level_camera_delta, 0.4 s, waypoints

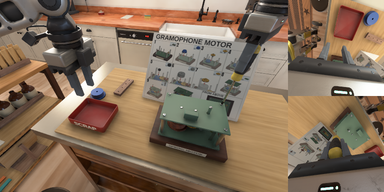R 264 170 323, 0 100 1, -76 0 -65, 29. L -170 233 309, 1 100 0, 30 0 96, 38. Base. Head 18 41. Camera 456, 0 66 76, 100 0 0

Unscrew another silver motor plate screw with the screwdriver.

R502502502499387500490 L500500500 B500500500
